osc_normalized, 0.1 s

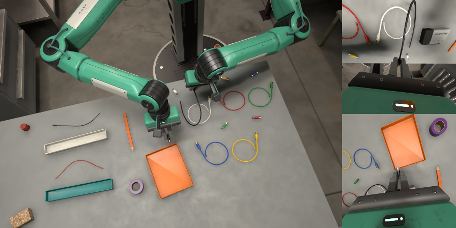R 615 -348 101, 30 0 -95, -14 -99 -4, 9. L 469 -191 95, -22 -21 -95, -11 -97 23, 10. Camera 915 -366 974, -39 6 -92, 34 94 -9

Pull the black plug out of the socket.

[0.122, -0.011, -0.057, -0.025, -0.001, -0.030, 1.00, -0.021, 0.044, -0.077, 0.073, 0.003, -0.010, 1.00]
